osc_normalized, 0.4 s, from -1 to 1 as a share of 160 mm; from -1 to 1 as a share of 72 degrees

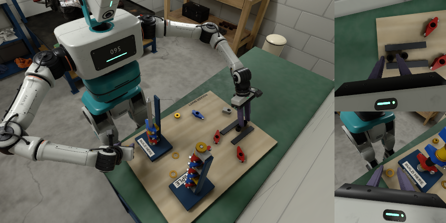R 356 -145 40, -47 47 -75, 71 71 0, 51. L 631 397 36, 38 0 -93, 0 -100 0, 42. Base. Camera 832 -311 835, -49 43 -76, 66 76 1

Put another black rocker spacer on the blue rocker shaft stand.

[0.000, 0.000, 0.000, 0.000, 0.000, 0.000, 0.19, 0.002, 0.002, -0.022, -0.003, -0.003, 0.000, 0.96, 0.000, 0.000, 0.000]
